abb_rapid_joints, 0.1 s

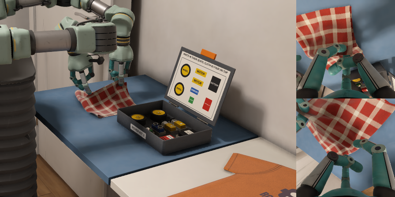R joints 91 -5 -99 102 -142 98 62, 433 141 851, 33 10 -94, -89 -30 -35, 41, tips 0 28 103, 24 14 146, -25 14 146. L joints 99 29 -110 86 -107 90 45, 559 165 856, 0 0 -100, 96 29 0, 13, tips 0 -27 100, 8 -2 145, -8 -1 144. Torso joints 294. Base. Camera 94 -1545 1494, 30 88 -37, 95 -30 6
T_ROB_R: MoveAbsJ [90.9,-4.9,-99.0,102.1,-141.5,97.6,61.8], vmax, fine, tool0;
T_ROB_R: g_MoveTo 40.5;
T_ROB_R: Set_thumb [0.0,28.2,102.6];
T_ROB_R: Set_index [24.4,14.2,146.4];
T_ROB_R: Set_middle [-24.7,14.0,146.5];
T_ROB_L: MoveAbsJ [98.9,28.6,-109.7,85.6,-107.3,89.5,45.1], vmax, fine, tool0;
T_ROB_L: g_MoveTo 13.5;
T_ROB_L: Set_thumb [0.0,-27.4,99.7];
T_ROB_L: Set_index [8.4,-1.9,145.0];
T_ROB_L: Set_middle [-8.1,-1.4,144.5];
Set_torso [293.8];
Set_base [0.0,0.0,0.0];

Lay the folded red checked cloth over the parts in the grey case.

T_ROB_R: g_MoveTo 40.8;
T_ROB_R: Set_index [24.2,13.7,146.9];
T_ROB_R: Set_middle [-24.9,13.9,146.4];
T_ROB_L: g_MoveTo 0.1;
T_ROB_L: Set_thumb [0.0,-28.4,101.8];
T_ROB_L: Set_index [0.4,-0.1,141.2];
T_ROB_L: Set_middle [-1.2,-1.1,141.6];
Set_base [0.0,0.1,0.0];
